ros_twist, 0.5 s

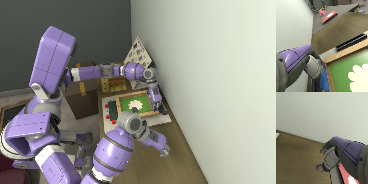R 551 -328 192, 0 0 -100, 91 -41 0, 46, tips 15 17 125, 21 77 126, 4 77 126, -13 77 122. L 652 -10 71, 0 -1 -100, -17 98 -1, 0, tips 21 -44 80, 16 -57 127, 6 -44 74, -10 -40 66. Base. Camera 413 -584 822, 16 69 -71, 97 -23 0

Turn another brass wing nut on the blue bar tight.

right_twist: {linear: {x: 0.000, y: 0.000, z: 0.000}, angular: {x: 0.00, y: 0.00, z: 0.00}}
right_gripper: {position: 0.046}
right_thumb: {thumb_x: 0.000, thumb_y: 0.000, thumb_z: 0.000}
right_index: {index_x: 0.000, index_y: 0.000, index_z: 0.000}
right_middle: {middle_x: 0.000, middle_y: 0.000, middle_z: 0.000}
right_ring: {ring_x: 0.000, ring_y: 0.000, ring_z: 0.000}
left_twist: {linear: {x: -0.001, y: 0.028, z: 0.003}, angular: {x: 0.00, y: 0.00, z: 0.00}}
left_gripper: {position: 0.000}
left_thumb: {thumb_x: 0.000, thumb_y: 0.000, thumb_z: 0.000}
left_index: {index_x: 0.001, index_y: 0.012, index_z: -0.004}
left_middle: {middle_x: 0.000, middle_y: 0.000, middle_z: 0.000}
left_ring: {ring_x: 0.000, ring_y: 0.000, ring_z: 0.000}
cmd_vel: {linear: {x: 0.000, y: 0.000}, angular: {z: 0.000}}
